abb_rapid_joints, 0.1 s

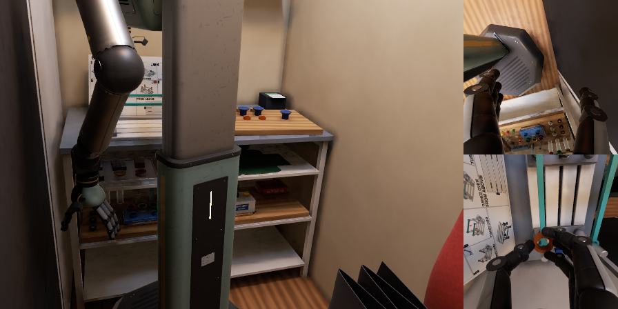R joints 93 16 -111 72 -72 11 -13, 594 -109 1038, -5 1 -100, -94 34 5, 28, tips 0 -19 144, 23 10 143, 0 27 147, -23 12 144. L joints -48 1 0 95 0 -47 -131, 75 251 671, 0 2 -100, 66 75 2, 126, tips 0 76 145, 23 -74 147, 0 -74 147, -23 -74 147. Torso joints 910. Base. Camera -929 575 1301, 71 -61 -35, -63 -78 6
T_ROB_R: MoveAbsJ [93.1,15.8,-111.3,72.2,-72.5,11.5,-13.1], vmax, fine, tool0;
T_ROB_R: g_MoveTo 27.9;
T_ROB_R: Set_thumb [0.0,-18.8,144.5];
T_ROB_R: Set_index [23.0,10.3,143.5];
T_ROB_R: Set_middle [0.0,26.8,147.2];
T_ROB_R: Set_ring [-23.0,11.5,144.3];
T_ROB_L: MoveAbsJ [-48.2,1.4,0.2,95.5,0.3,-47.3,-130.9], vmax, fine, tool0;
T_ROB_L: g_MoveTo 126.1;
T_ROB_L: Set_thumb [0.0,75.7,144.9];
T_ROB_L: Set_index [23.0,-74.1,146.5];
T_ROB_L: Set_middle [0.0,-74.1,146.5];
T_ROB_L: Set_ring [-23.0,-74.0,146.5];
Set_torso [909.9];
Set_base [0.0,0.0,0.0];

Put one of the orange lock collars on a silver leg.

T_ROB_R: MoveAbsJ [91.5,6.6,-111.7,61.2,-72.8,14.0,-14.3], vmax, fine, tool0;
T_ROB_R: g_MoveTo 12.9;
T_ROB_R: Set_thumb [0.0,-1.9,137.6];
T_ROB_R: Set_index [23.0,9.7,143.6];
T_ROB_R: Set_middle [0.0,0.3,137.5];
T_ROB_R: Set_ring [-23.0,10.5,144.0];
